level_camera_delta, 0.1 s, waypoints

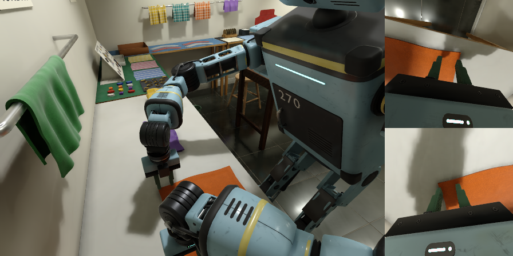R -122 533 452, 0 100 0, 94 0 34, 33. L -32 535 222, 1 100 0, -94 1 -35, 33. Base. Camera 1349, -3 56 83, 100 5 0

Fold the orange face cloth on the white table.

R500512500500500501500 L500512500499500501500 B500500500
